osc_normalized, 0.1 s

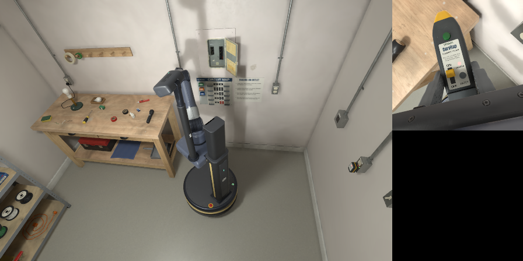R 613 -215 1100, 39 13 -91, 14 -99 -8, 46. Base. Camera -884 628 2306, 56 -37 -74, -66 -74 -13

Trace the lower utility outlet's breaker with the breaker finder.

[0.111, 0.088, -0.113, -0.004, -0.009, 0.094, 0.33, 0.000, 0.000, 0.000]
